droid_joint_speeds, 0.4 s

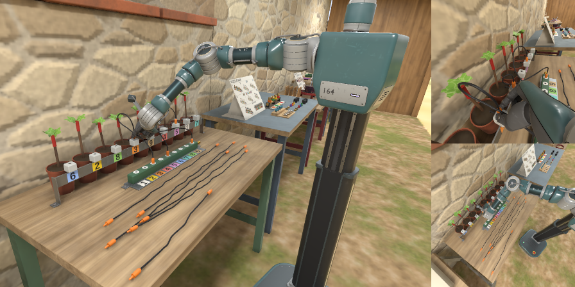R joints 75 73 -116 70 -132 79 10, 383 -706 152, 30 -62 -72, -91 -42 -1, 1, tips 14 34 125, 16 55 126, 7 45 63, -10 42 56, -22 41 51. Torso joints 828. Base. Camera 926 284 558, -68 -63 -37, -70 71 6

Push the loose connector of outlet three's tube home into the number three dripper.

[0.01, 0.02, 0.00, 0.03, -0.01, 0.02, 0.00, 1.00, 0.000, -0.010, 0.005, -0.001, 0.011, 0.006, 0.000, 0.000, 0.003, 0.000, 0.000, 0.000, 0.000, 0.000, 0.000, 0.001, 0.000, 0.000, 0.000]
